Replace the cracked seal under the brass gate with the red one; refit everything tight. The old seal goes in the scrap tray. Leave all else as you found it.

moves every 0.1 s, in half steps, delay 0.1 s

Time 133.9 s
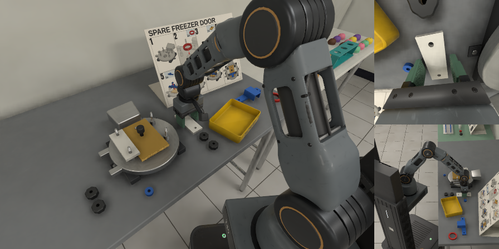C546 R503631382500600499422500438055e536527327

R455428464
R441430451
R435440447
R430448444
R428454443
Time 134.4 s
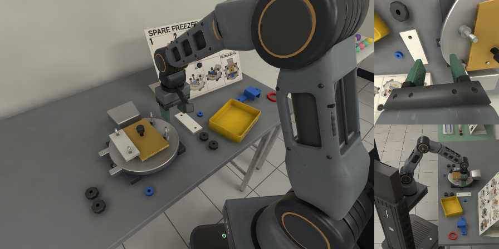C546 R489613371500600500422500438055e536520315

R425458441
R425464440
R424476438
R422486436
R420506439
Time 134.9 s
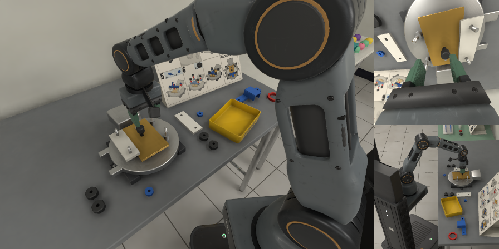C546 R469603355501600500422500438055e532519308

R428528445
R448556460
R470572476
R489564491
R497544497
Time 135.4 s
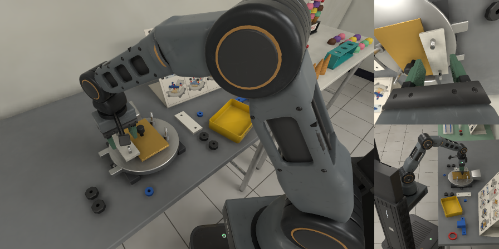C546 R455615343501600500422501438055e521524307

R500522500
hold
hold
R500500500500500500460
R500500500500500500460
R500500500500500500460
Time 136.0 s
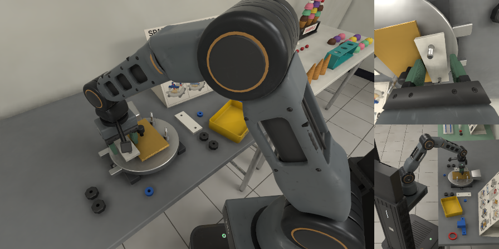C546 R455620343500600500422500438055e519526308

R500500500500500500460
R500500500500500500460
R500500500500500500490
R500500500500500500490
R500500500500500500490
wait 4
R500478500
R502458499
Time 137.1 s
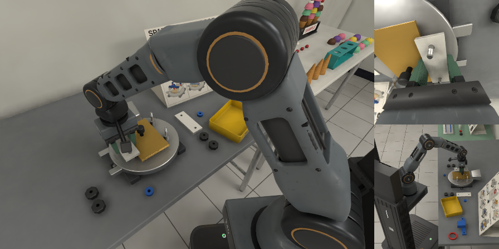C546 R455620343500600500422500438043e519526308

R502446499
R499446496
R490458480
R479478458
R465504435
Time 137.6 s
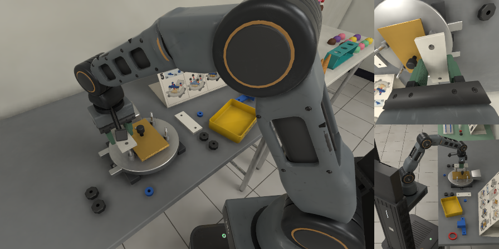C546 R454607342500600500422500438043e523523305

R458522419
R454534412
R454538414
R454544414
R454546414
